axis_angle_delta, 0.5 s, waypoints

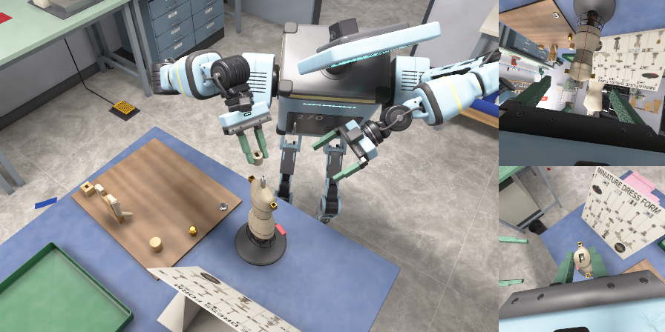R 529 -202 418, 53 37 -77, 57 -82 0, 28. L 449 -19 333, 40 -79 -47, 89 45 -1, 110. Base. Camera 1129 -148 1092, -64 -8 -76, -12 99 0

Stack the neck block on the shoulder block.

right position: 0.5 1.5 -3.1; rotation: -0.05 -0.13 0.99 3.5; gripper: 2.2
left position: 0.0 0.0 0.0; rotation: 0.01 0.12 -0.99 0.2
base: 0.0 0.0 0.0
